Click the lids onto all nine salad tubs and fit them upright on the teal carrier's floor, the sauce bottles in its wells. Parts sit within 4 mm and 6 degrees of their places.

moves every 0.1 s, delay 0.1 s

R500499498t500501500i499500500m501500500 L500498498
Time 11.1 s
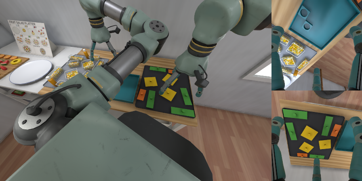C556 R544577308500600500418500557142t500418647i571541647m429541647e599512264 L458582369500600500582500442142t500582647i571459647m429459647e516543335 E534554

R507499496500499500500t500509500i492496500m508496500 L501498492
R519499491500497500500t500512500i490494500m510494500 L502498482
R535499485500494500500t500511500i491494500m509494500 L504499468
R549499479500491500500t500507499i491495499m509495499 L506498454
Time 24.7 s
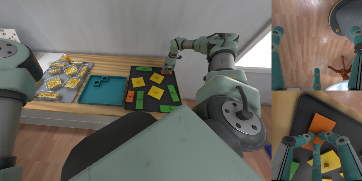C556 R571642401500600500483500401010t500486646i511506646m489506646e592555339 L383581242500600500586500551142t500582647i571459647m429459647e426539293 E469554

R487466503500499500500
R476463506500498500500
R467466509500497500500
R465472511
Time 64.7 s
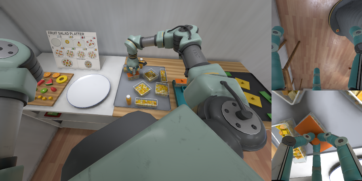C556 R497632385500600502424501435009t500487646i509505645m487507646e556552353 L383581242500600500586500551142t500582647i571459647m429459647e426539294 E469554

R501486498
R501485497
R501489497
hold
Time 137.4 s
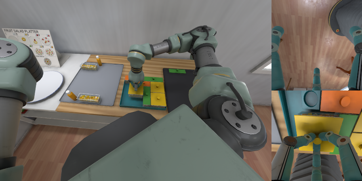C556 R502625342498600501585502447010t500489646i512507645m488507645e571554349 L383581242500600500586500551142t500582647i571459647m429459647e426538293 E469554

R502517499
R501515499
R500511499
R500506499
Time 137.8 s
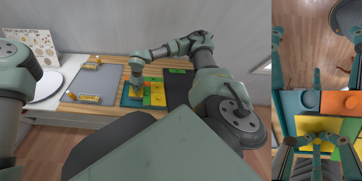C556 R502631342498600501585502447010t500489646i512507645m488507645e571557349 L383581242500600500586500551142t500582647i571459647m429459647e426538293 E469554

R500501498
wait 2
R500499498t500515492i481489488m519490488
R500497498t500505498i493496497m507496497
Rt500499500i501500500m499500500
Rt500498500i502501500m498501500
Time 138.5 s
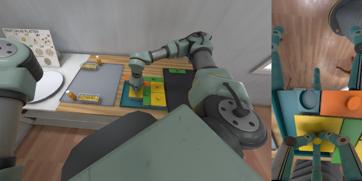C556 R502632342498600501585502447011t500488646i512507646m488507646e571557349 L383581242500600500586500551142t500582647i571459647m429459647e426539293 E469554

Rt500497499i502502499m498502499
R500496499t500497499i503502499m497502499
R500486499t500487500i510506500m490506500
R502476499t500489501m491505501
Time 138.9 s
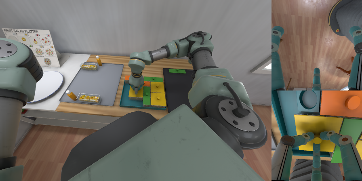C556 R502632342498600501585502447020t500483646i516509645m484509645e571557349 L383581242500600500586500551142t500582647i571459647m429459647e426538293 E469554

R511473498500502500500i506503501m494504501
R523478498500504499500i502501501
R541486497500508499500
R555493497500510500500
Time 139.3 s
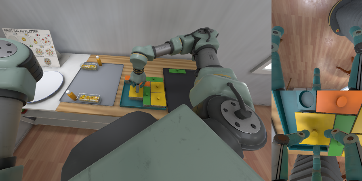C556 R506624342498600501584502445038t500473647i523513646m477513646e576553347 L383581242500600500586500551142t500582647i571459647m429459647e426538293 E469554

R564497497500512500500
R567498497499512500500
R567499497499513499500
R567499497500513499500
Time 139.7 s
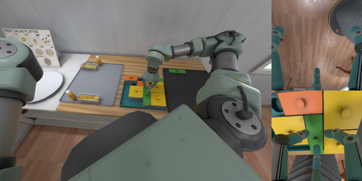C556 R529623341498600501574502433038t500473647i524513646m477513646e602553332 L383581242500600500586500551142t500582647i571459647m429459647e426538293 E469554

R566500496500513499500
R566500497500512499500
R567502496500512499500
R567503497500512499500e539507439
